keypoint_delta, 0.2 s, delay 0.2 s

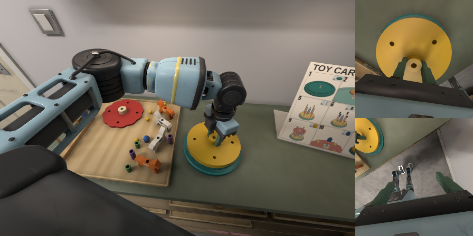R 303 124 5, 0 100 0, 92 0 -39, 110. L 132 420 305, 0 100 0, 40 0 -92, 36. Base. Head 23 46. Camera 488, 0 72 70, 100 0 0

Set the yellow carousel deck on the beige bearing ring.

R500500500 L500505500496501510504501490
